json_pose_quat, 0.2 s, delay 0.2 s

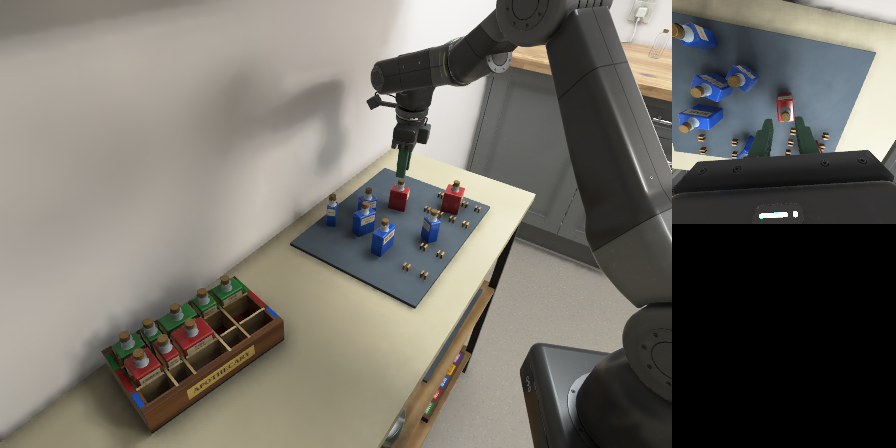R 402 -536 121, 0 1 -100, -19 -98 -1, 30. Base. Camera 432 375 638, 10 -79 -61, -99 -16 4
{"arm": {"position": [0.402, -0.536, 0.121], "rotation": [0.003, -0.995, 0.096, 0.001], "gripper": 0.030}, "base": [0.000, 0.000, 0.000]}

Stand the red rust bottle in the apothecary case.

{"arm": {"position": [0.402, -0.537, 0.114], "rotation": [0.002, -0.995, 0.097, 0.001]}}
